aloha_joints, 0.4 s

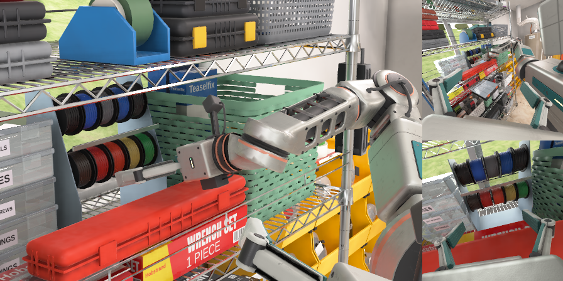R joints 22 123 -1 138 -156 101 65, 451 -591 160, 63 -71 -32, -75 -66 -1, 142. L joints 64 25 -5 124 -93 91 -48, 351 87 260, -8 -99 -7, -92 10 -38, 144. Torso joints 326. Camera 548 604 495, -17 -96 -23, -98 17 0
[1.117, 0.437, -0.093, 2.156, -1.624, 1.583, -0.833, 1.00, 0.378, 2.154, -0.011, 2.400, -2.715, 1.770, 1.140, 0.99, 0.326]

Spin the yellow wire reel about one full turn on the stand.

[1.117, 0.437, -0.093, 2.155, -1.623, 1.583, -0.834, 1.00, 0.317, 2.281, 0.317, 2.493, -2.416, 1.938, 1.165, 1.00, 0.326]
